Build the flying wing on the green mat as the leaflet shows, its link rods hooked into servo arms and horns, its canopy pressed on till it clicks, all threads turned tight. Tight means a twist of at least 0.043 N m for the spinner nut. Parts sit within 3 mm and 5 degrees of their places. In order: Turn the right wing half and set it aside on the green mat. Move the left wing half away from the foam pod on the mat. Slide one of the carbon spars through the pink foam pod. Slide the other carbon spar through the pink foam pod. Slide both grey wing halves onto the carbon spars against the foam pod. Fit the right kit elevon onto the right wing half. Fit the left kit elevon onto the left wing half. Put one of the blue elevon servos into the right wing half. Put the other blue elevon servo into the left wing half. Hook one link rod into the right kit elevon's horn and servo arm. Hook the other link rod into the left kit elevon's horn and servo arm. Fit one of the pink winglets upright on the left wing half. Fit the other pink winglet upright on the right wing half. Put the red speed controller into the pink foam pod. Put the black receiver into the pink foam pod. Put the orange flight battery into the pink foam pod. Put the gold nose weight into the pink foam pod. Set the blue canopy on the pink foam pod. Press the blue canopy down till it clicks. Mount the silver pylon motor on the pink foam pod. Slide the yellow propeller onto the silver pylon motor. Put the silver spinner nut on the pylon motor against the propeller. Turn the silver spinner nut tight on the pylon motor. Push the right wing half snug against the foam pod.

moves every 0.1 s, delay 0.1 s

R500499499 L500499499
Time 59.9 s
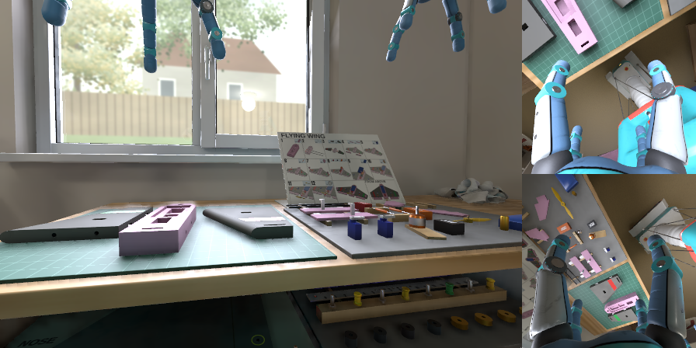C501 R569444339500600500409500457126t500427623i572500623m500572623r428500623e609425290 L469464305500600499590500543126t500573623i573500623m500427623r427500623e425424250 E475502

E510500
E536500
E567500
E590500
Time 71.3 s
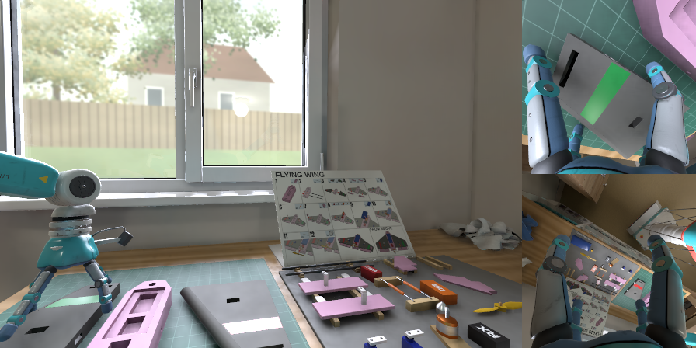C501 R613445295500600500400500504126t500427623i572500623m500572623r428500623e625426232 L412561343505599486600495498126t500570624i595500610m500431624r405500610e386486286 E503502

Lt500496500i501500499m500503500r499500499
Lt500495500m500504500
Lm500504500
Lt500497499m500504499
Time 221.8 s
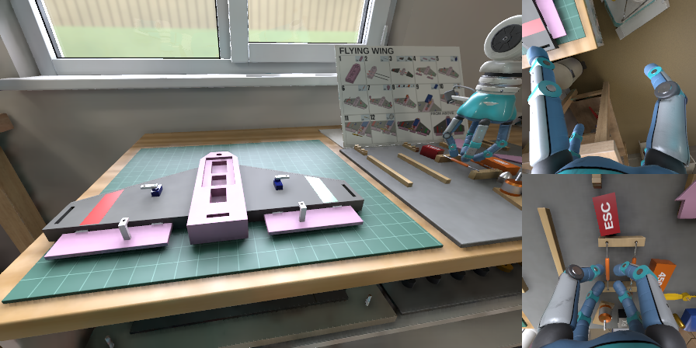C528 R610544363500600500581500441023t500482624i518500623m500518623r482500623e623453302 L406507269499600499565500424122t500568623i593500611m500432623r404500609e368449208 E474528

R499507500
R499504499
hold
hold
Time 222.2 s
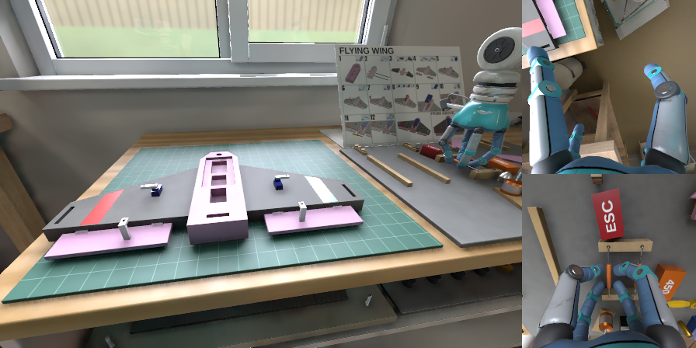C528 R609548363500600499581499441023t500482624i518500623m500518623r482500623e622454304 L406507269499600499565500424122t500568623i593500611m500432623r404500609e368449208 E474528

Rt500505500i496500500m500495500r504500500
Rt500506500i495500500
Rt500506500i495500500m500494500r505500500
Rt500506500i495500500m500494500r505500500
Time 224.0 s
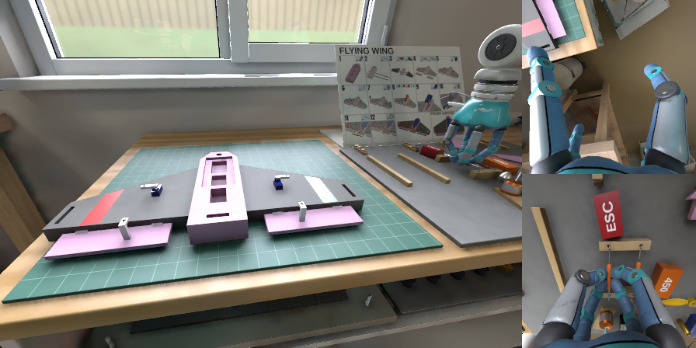C528 R609546363500600499581499441008t500490624i511500623m500511624r489500623e622454303 L406507269499600499565500424122t500568623i593500611m500432623r404500609e368449208 E474528

R497475498
R486469495
R473468490
R458477485
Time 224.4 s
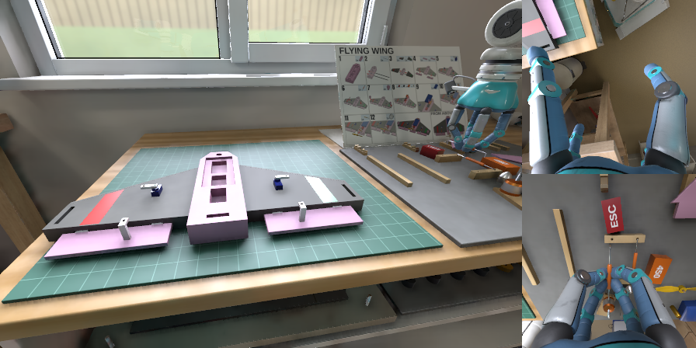C528 R606536362500600499581499441007t500490624i511500623m500511624r489500623e624451300 L406507269499600499565500424122t500568623i593500611m500432623r404500609e368449208 E474528

R449489481
R444497479
R443498479e489496512
R444498479e486495515
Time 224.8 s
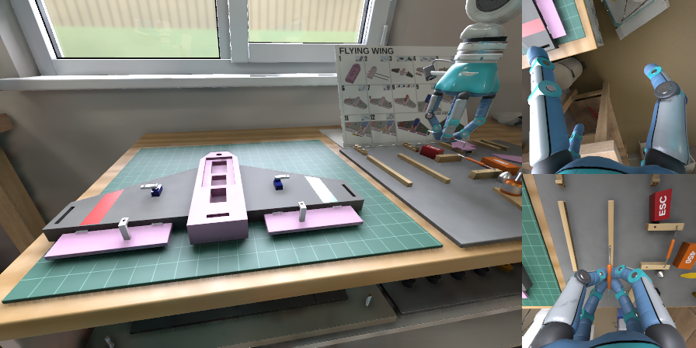C528 R586531354501600499581499441007t500490624i511500623m500511624r489500623e624449299 L406507269499600499565500424122t500568623i593500611m500432623r404500609e368449208 E474528

R444498479e483497518
R444499478500499500500e479498521
R444499478e475498523
R444498479501500501500e470498524
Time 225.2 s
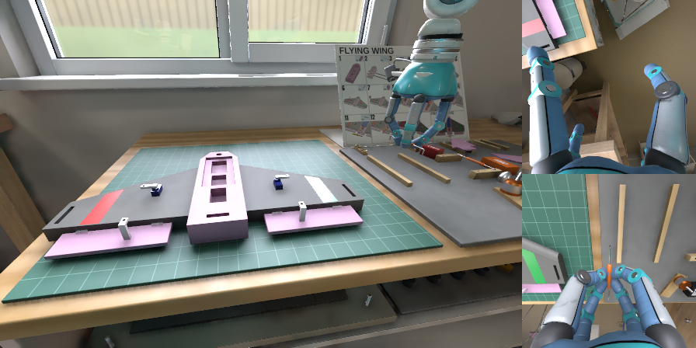C528 R562530345501600499581499442007t500490624i511500623m500511624r489500623e616447307 L406507269499600499565500424122t500568623i593500611m500432623r404500609e368449208 E474528

R444499479e466498525
R444499478e461498525
R445499479
R446499480
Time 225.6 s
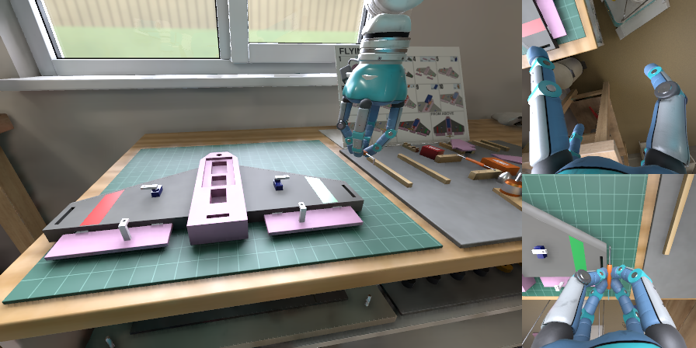C528 R537530335501600501581500442007t500490624i511500623m500511624r489500623e601447318 L406507269499600499565500424122t500568623i593500611m500432623r404500609e368449208 E474528

R449500481500500500500
R460506484
R472512488
R486516494
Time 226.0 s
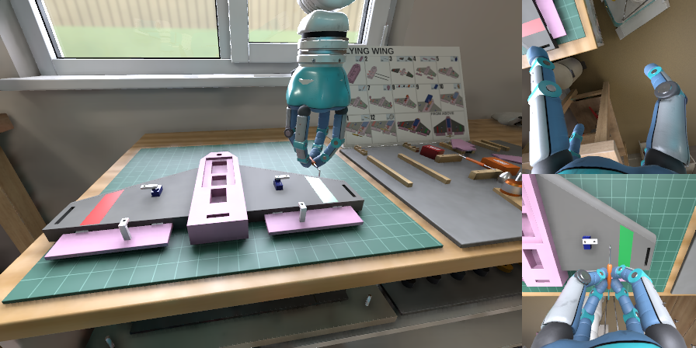C528 R516532327501600501581499442007t500490624i511500623m500511624r489500623e582448326 L406507269499600499565500424122t500568623i593500611m500432623r404500609e368449208 E474528

R496517498e490506503
R500510499e496502501
R500502499e499503501
Re501502501
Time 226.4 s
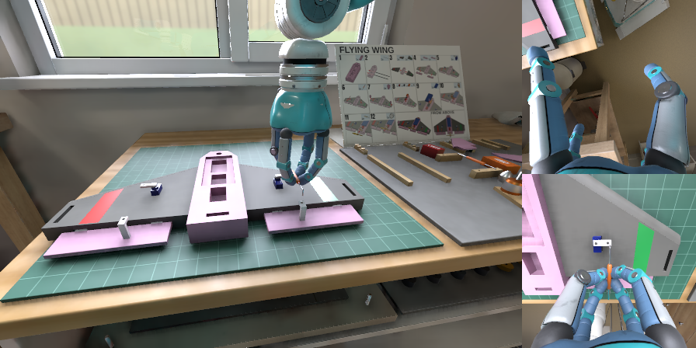C528 R512538326501600501581499442007t500490624i511500623m500511624r489500623e576450327 L406507269499600499565500424122t500568623i593500611m500432623r404500609e368449208 E474528

hold
Rt500506497m501494497
hold
R501500499503499500500
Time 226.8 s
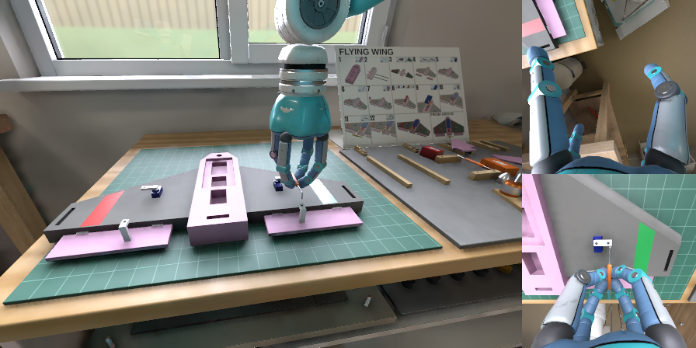C528 R512539326501600501581500442007t500490624i511500623m500511624r489500623e576452328 L406508269499600499565500424122t500568623i593500611m500432623r404500609e368450208 E474528

R501501498505498501500
R500502497506498502500
R500501498505498502500
R500500499
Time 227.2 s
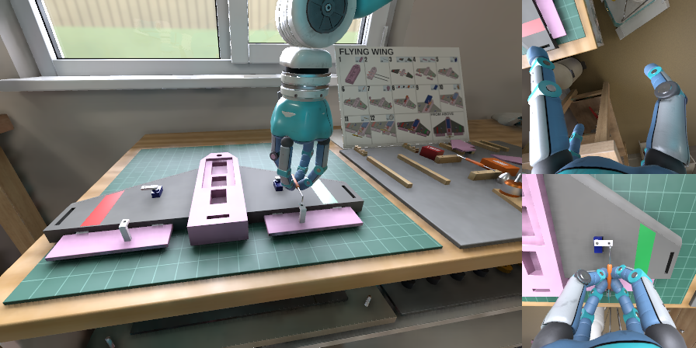C528 R512540326499600507583504444007t500490624i511500623m500511624r489500623e576452328 L406508269499600499565500424122t500568623i593500611m500432623r404500609e368450208 E474528

hold
hold
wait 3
R500500499
R501501499501500500500m501494498
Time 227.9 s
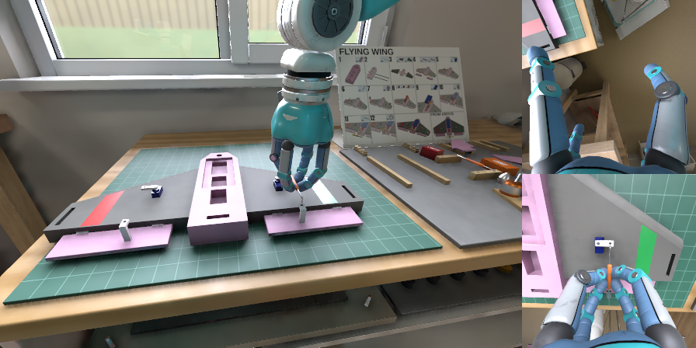C528 R512540326499600509583506445007t500490624i511500623m500511624r489500623e576452328 L406508269499600499565500424122t500568623i593500611m500432623r404500609e368450208 E474528

R501502500
R500502500
Rm501494497
Rm501494497
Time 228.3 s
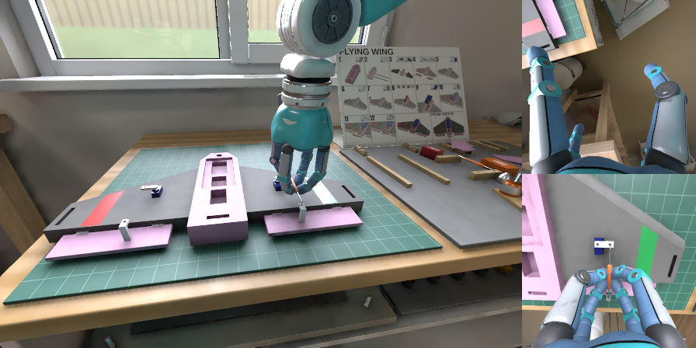C528 R512542326499600509583506445007t500490624i511500623m500511624r489500623e576452328 L406508269499600499565500424122t500568623i593500611m500432623r404500609e368450208 E474528

R501500500499500500500m501494497
R500501500497500500500
R500502500496500499500m501494497
R500502500496500499500m501494497
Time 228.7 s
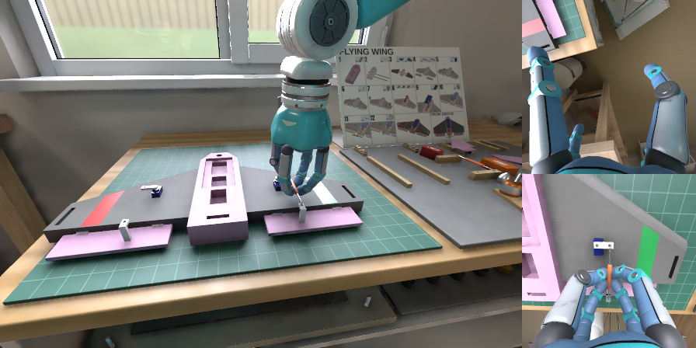C528 R512542326499600507583505445007t500490624i511500623m500511624r489500623e576453328 L406508269499600499565500424122t500568623i593500611m500432623r404500609e368450208 E474528

Rm501494497
Rm501494497
Rm501494497
Rm501494497
Rt500504498i495500498m501495498r503500499
Rt500501499i498500499m500498499r501500499
Rt500499500i501500500m500501500r499500500
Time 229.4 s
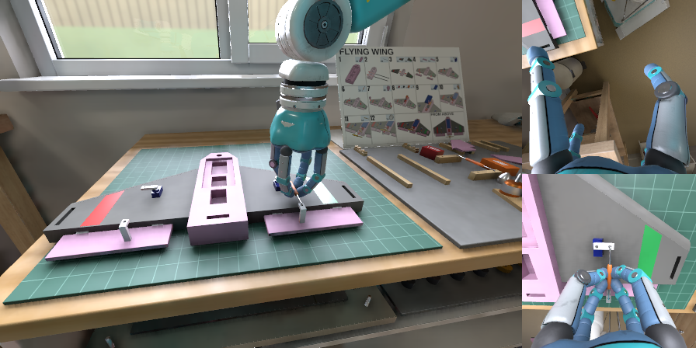C528 R512543326500600504583502445007t500490624i512500623m500511624r489500623e575454328 L406508269499600499565500424122t500568623i593500611m500432623r404500609e368450208 E474528

Rt500498500i502500500m500502500r498500500
Rt500497500i503500500m500503500r497500500
Rt500496500i504500500m500504500r496500500
Rt500494499i505500499m500505499r494500500
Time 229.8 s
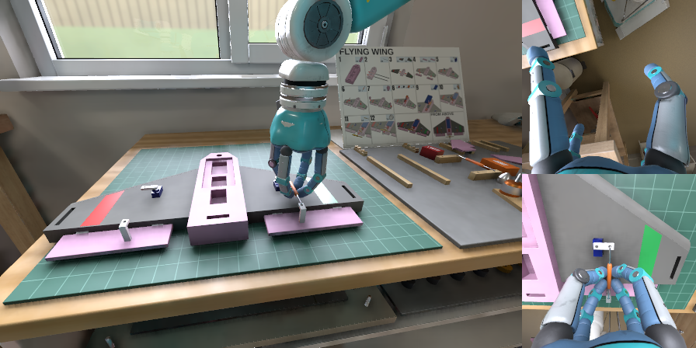C528 R512543326500600504583502445012t500488624i514500624m500513624r487500623e575454328 L406508269499600499565500424122t500568623i593500611m500432623r404500609e368450208 E474528

Rt500496499i502500499m500503499r497500500
Rt500498499i501500500r499500500
hold
R500497499
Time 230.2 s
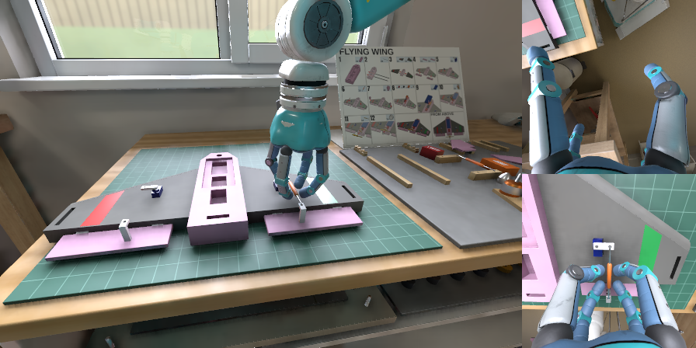C528 R512543326500600504583502445021t500483623i517500623m500517623r483500623e575454328 L406508269499600499565500424122t500568623i593500611m500432623r404500609e368450208 E474528

R501488500
R504477501t500499500i501500500m500501500r499500500
R517471505
R531473510500500499500
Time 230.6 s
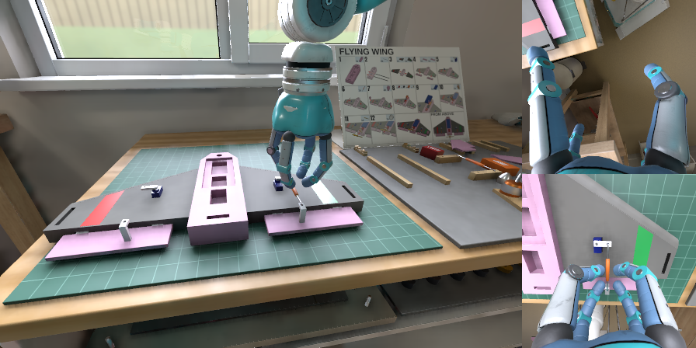C528 R513537326500600504583502445022t500482623i517500623m500517623r483500623e577451327 L406508269499600499565500424122t500568623i593500611m500432623r404500609e368450208 E474528

R545483515500500498500e541488484
R554493518499501498500e544494481
R557498519499501498500e544499479
R558499519500501498500
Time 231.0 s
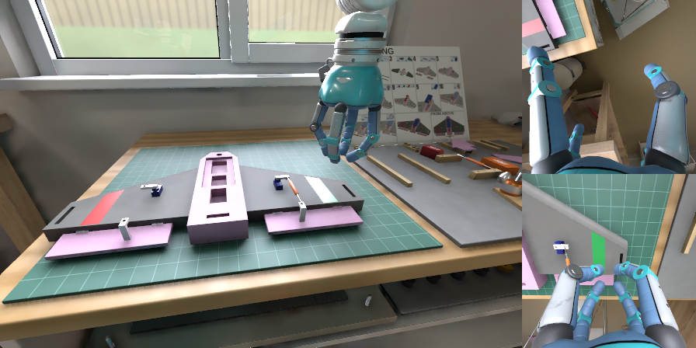C528 R533531334502600503583500444023t500482623i518500623m500518623r482500623e595446321 L406507269499600499565500424122t500568623i593500611m500432623r404500609e368449208 E474528

R558499519500501497500
R558498520
R558499520500500498500
R558499520500500497500
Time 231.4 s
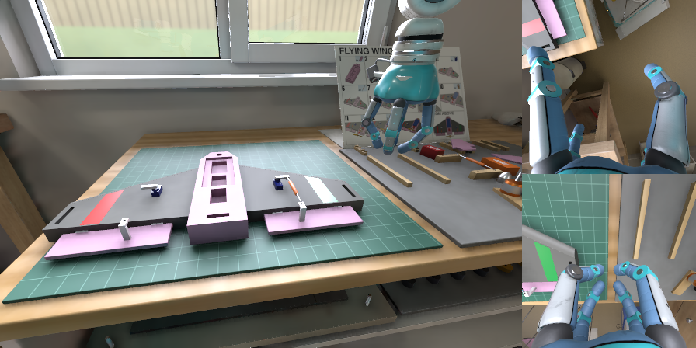C528 R558531343504600502582498443023t500482623i518500623m500518623r482500623e612447310 L406507269499600499565500424122t500568623i593500611m500432623r404500609e368449208 E474528

R557499519500501497500
R557499519500501498500
R557499520500501498500
R557499520500501497500
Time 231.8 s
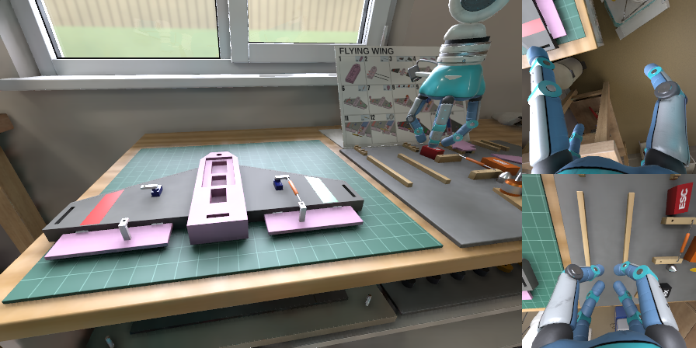C528 R583531352508600502581495442023t500482623i518500623m500518623r482500623e622448301 L406507269499600499565500424122t500568623i593500611m500432623r404500609e368449208 E474528

R557499520500500497500
R556499519500500498500
R551502517500501498500
R544506514e497502505
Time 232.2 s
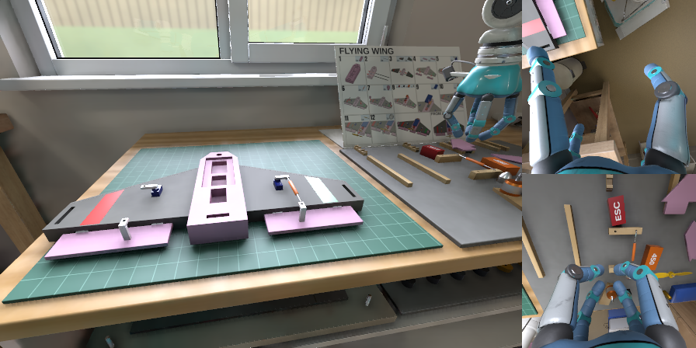C528 R608531361511599501581492441023t500482623i518500623m500518623r482500623e625449297 L406507269499600499565500424122t500568623i593500611m500432623r404500609e368449208 E474528

R530514510500500498500
R516520506
R507523501
R502520499
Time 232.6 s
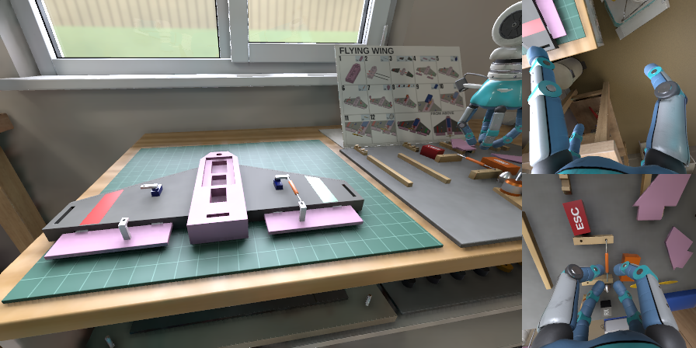C528 R619538365513599501580490441023t500482623i518500623m500518623r482500623e624451300 L406507269499600499565500424122t500568623i593500611m500432623r404500609e368449208 E474528

R500511499
hold
hold
hold
R500504499
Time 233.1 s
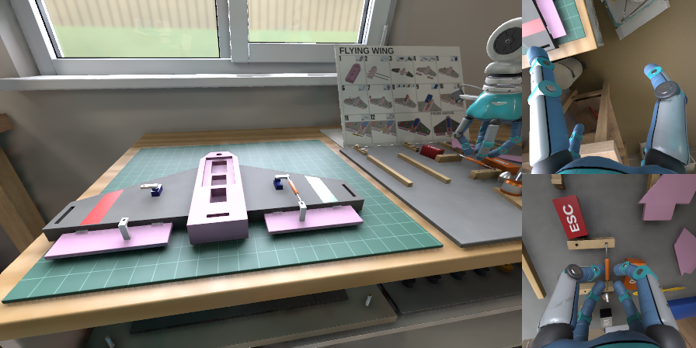C528 R619543365513599501580490441023t500482623i518500623m500518623r482500623e622453302 L406507269499600499565500424122t500568623i593500611m500432623r404500609e368449208 E474528

R500509499
R500510499
R500508500
R500505499
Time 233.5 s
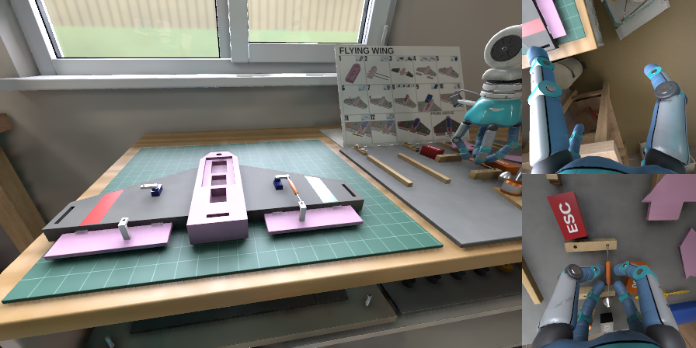C528 R619546365513599501580490441023t500482623i518500623m500518623r482500623e622454303 L406507269499600499565500424122t500568623i593500611m500432623r404500609e368449208 E474528

R500501499
hold
Rt500504500i495500500m500496500r504500500
Rt500505500m500495500r505500500
Ri494500500m500495500
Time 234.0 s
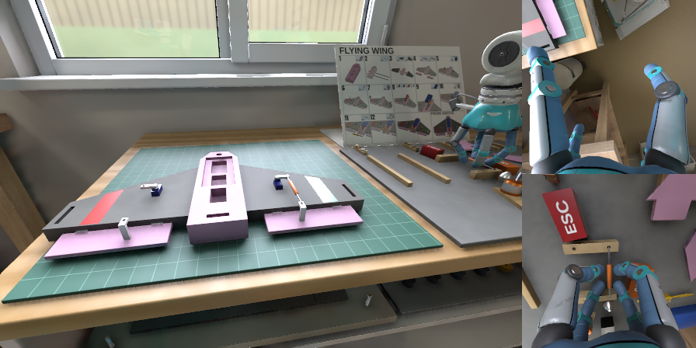C528 R619548365513599501580490441021t500483623i517500623m500517623r483500623e621454304 L406507269499600499565500424122t500568623i593500611m500432623r404500609e368449208 E474528

Rt500505500i494500500m500495500r505500500
Rt500505500i494500500m500495500r505500500
Rt500503500m500495500r505500500
Rt500502499i495500497m500496498r503500498
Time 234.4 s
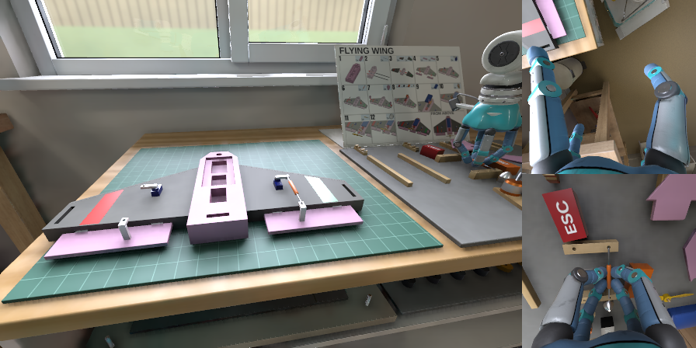C528 R619548365513599501580490441011t500488623i512500624m500512624r488500624e621454304 L406507269499600499565500424122t500568623i593500611m500432623r404500609e368449208 E474528

Rt500503497i493500495m500494496r505500496
Ri494500496
Rm500496497
Rt500503499i495500498m500496498r504500498
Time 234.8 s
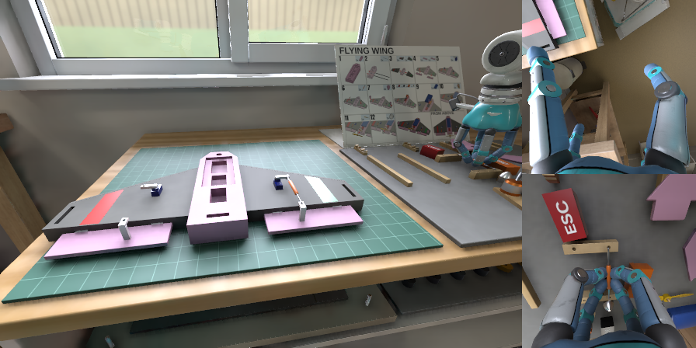C528 R619548365513599501580490441009t500488623i510500623m500511623r489500623e621454304 L406507269499600499565500424122t500568623i593500611m500432623r404500609e368449208 E474528

hold
hold
R500496500
R500494500
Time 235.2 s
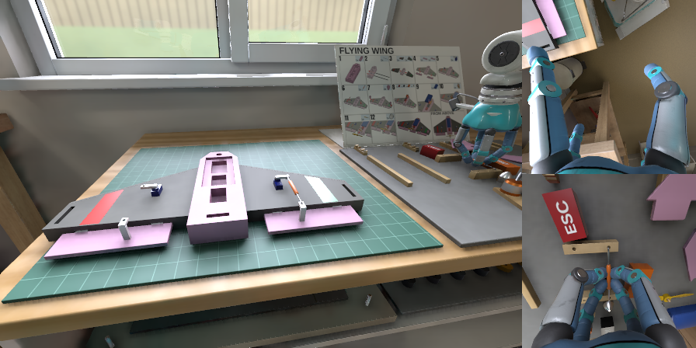C528 R619548365513599501580490441009t500488623i511500623m500511623r489500622e621454304 L406507269499600499565500424122t500568623i593500611m500432623r404500609e368449208 E474528

R500492500
R500488499
R499480499
R496473498
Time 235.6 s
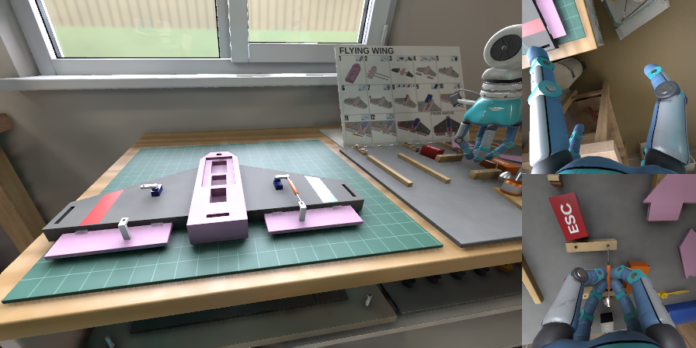C528 R619544365513599501580490441009t500488623i511500623m500511623r489500622e622453303 L406507269499600499565500424122t500568623i593500611m500432623r404500609e368449208 E474528

R481468495
R464469490
R449480486
R441492484
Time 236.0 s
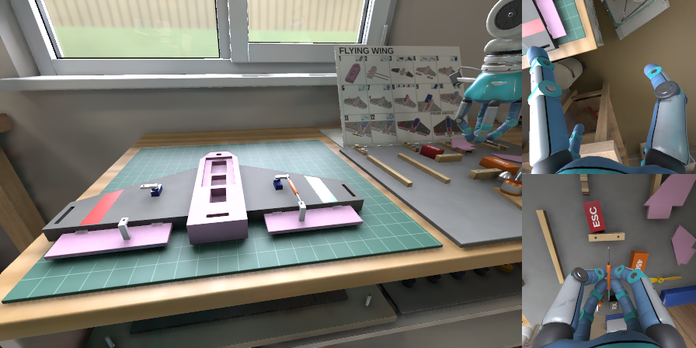C528 R610532363513599501580490441009t500488623i511500623m500511623r489500622e624449299 L406507269499600499565500424122t500568623i593500611m500432623r404500609e368449208 E474528

R437498483e487495514
R437499482e483493517
R437499482
R438499482
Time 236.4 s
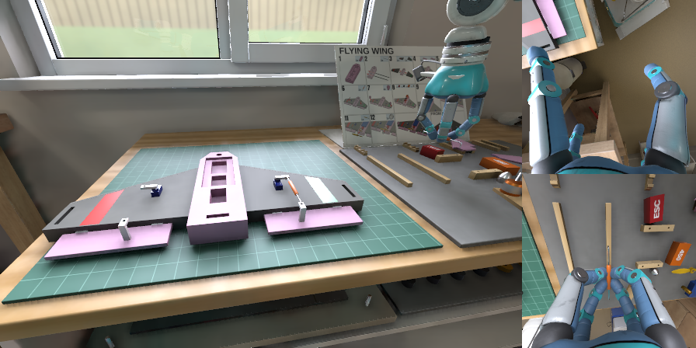C528 R584531355513599501580490441009t500488623i511500623m500511623r489500622e620447303 L406507269499600499565500424122t500568623i593500611m500432623r404500609e368449208 E474528

R438499482
R437499482
R437498482
R438498481e456497525
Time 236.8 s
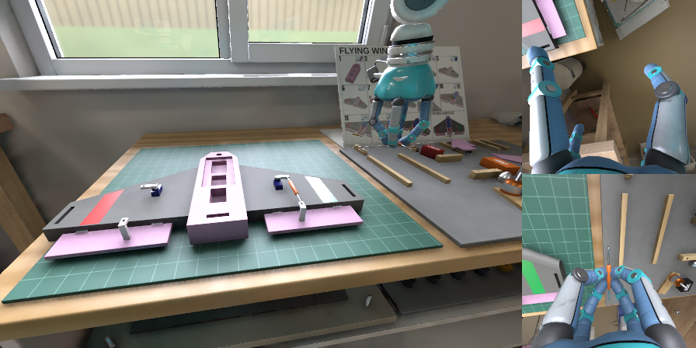C528 R557531347514599502580490441009t500488623i511500623m500511623r489500622e607447314 L406507269499600499565500424122t500568623i593500611m500432623r404500609e368449208 E474528

R438499482e452497523
R438499482500499500500e449499520
R438499482t500504498i494499497m500496498r504499499e446502517
R438499482e445503513
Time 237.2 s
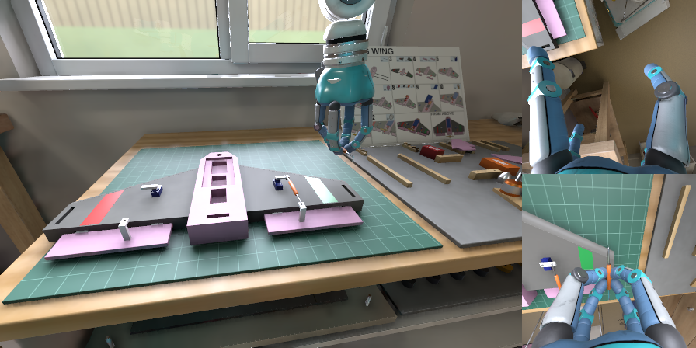C528 R530531339514599502580490441009t500488623i511500623m500511623r489500622e586446324 L406507269499600499565500424122t500568623i593500611m500432623r404500609e368449208 E474528

R437498482e443506509
R437498482e442506504
R438499482e442506499
R439499482e442509495
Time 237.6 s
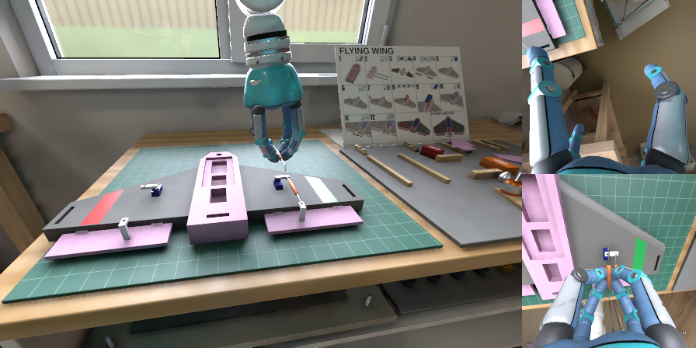C528 R502530331514599502581489442009t500489623i511500623m500511623r488500623e561448327 L406507269499600499565500424122t500568623i593500611m500432623r404500609e368449208 E474528

R438499482e442510490
R438499482
R439499483
R443500483500500500500i495499498m500497499r504499498
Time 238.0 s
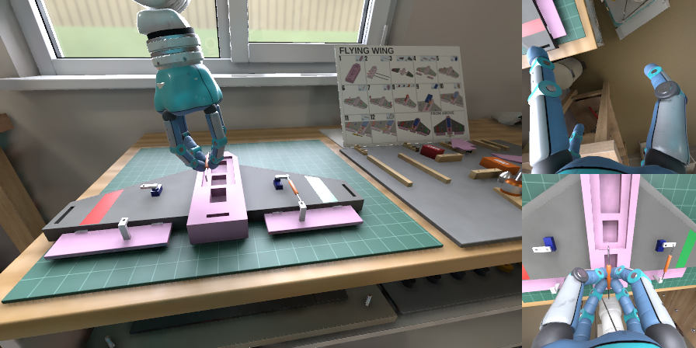C528 R475531323514599502581489442009t500489623i511500623m500511623r488500623e536452323 L406507269499600499565500424122t500568623i593500611m500432623r404500609e368449208 E474528

R452505486
R463510489
R480516494i494499497r504499498
R493518498
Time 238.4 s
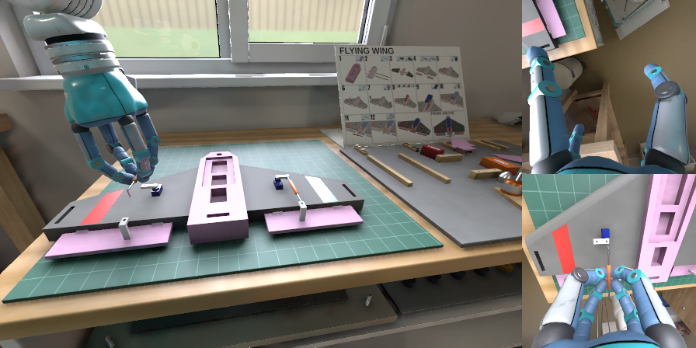C528 R454533317515599501580489442009t500489623i511500623m500512623r489500623e516460313 L406507269499600499565500424122t500568623i593500611m500432623r404500609e368449208 E474528

R500512500
hold
hold
hold
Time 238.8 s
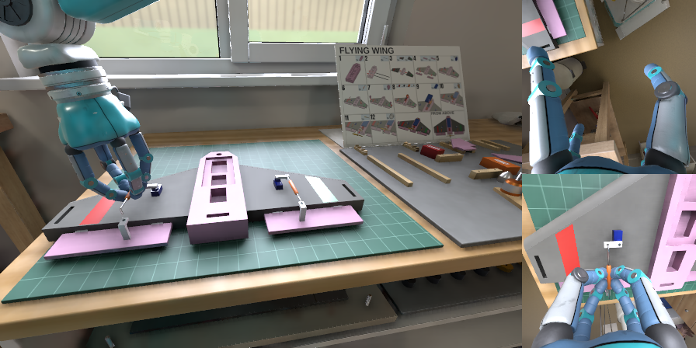C528 R452539316514599502581489442009t500489623i511500623m500512623r489500623e514464311 L406507269499600499565500424122t500568623i593500611m500432623r404500609e368449208 E474528

R501499499502500503500i495499497m500496498r504499498
R502500497503500505500
R502500497504501506500
R501499497503501505500
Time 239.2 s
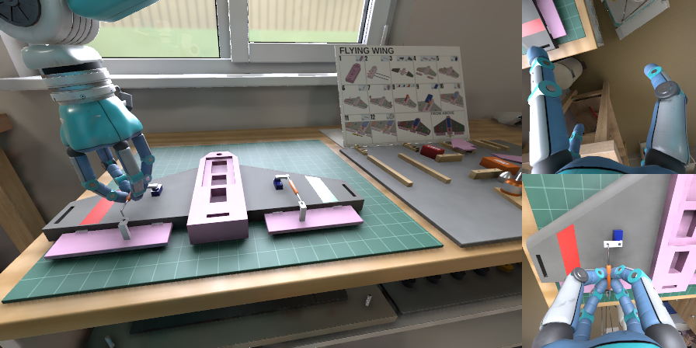C528 R452539316510599505581495441009t500489623i511500623m500511623r489500623e515462313 L406507269499600499565500424122t500568623i593500611m500432623r404500609e368449208 E474528

R501499498
Ri495499498r504499498
hold
hold
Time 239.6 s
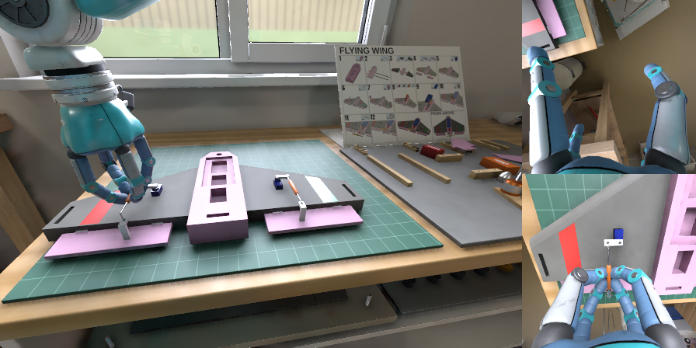C528 R452539315506600507581499441009t500489623i511500623m500511623r489500623e517461314 L406507269499600499565500424122t500568623i593500611m500432623r404500609e368449208 E474528

R501498500500499502500
R501498500500499504500
R501500499
R501501499
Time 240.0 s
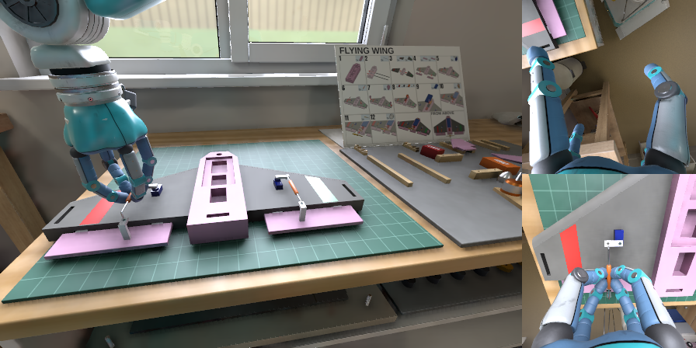C528 R452539316503600506581502441009t500489623i511500623m500511623r489500623e519460315 L406507269499600499565500424122t500568623i593500611m500432623r404500609e368449208 E474528

R500502499
R500502499
hold
R500499500
